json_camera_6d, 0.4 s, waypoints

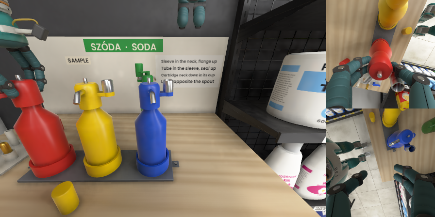R 33 -120 131, -1 93 37, 17 -36 92, 59, tips 0 -39 145, 12 38 147, -12 37 147. L -330 -48 275, 0 93 38, 21 37 -91, 41, tips 0 29 145, 12 -28 146, -12 -29 146. Base. Camera 303, 0 -93 -37
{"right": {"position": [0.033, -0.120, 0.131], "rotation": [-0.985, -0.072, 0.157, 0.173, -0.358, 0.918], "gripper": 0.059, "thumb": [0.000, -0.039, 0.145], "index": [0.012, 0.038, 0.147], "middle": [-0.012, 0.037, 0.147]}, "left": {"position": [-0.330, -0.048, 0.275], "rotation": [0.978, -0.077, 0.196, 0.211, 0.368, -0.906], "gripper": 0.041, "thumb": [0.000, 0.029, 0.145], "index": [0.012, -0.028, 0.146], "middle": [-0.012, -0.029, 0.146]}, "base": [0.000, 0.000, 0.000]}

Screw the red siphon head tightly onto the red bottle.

{"right": {"position": [0.033, -0.121, 0.131], "rotation": [-0.985, -0.072, 0.157, 0.173, -0.358, 0.918], "gripper": 0.060, "thumb": [0.000, -0.039, 0.145], "index": [0.012, 0.037, 0.147], "middle": [-0.012, 0.038, 0.147]}, "left": {"position": [-0.331, -0.055, 0.273], "rotation": [0.978, -0.075, 0.197, 0.210, 0.362, -0.908], "gripper": 0.044, "thumb": [0.000, 0.030, 0.145], "index": [0.012, -0.030, 0.146], "middle": [-0.012, -0.031, 0.146]}, "base": [0.000, 0.000, 0.000]}
